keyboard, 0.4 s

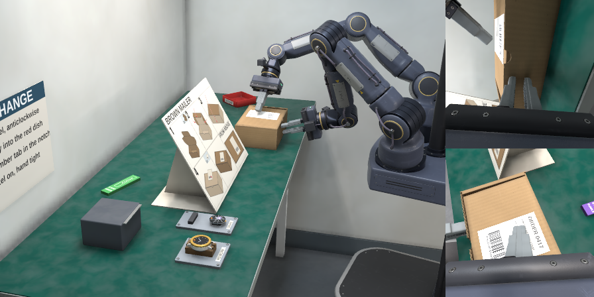R 135 662 1965, -32 76 -57, -87 0 49, 0. L 227 709 1878, -92 31 24, 30 95 -8, 13. Base. Camera 766, 0 39 92, 100 0 0

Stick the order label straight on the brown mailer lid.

R> a23 f10 w6 e1
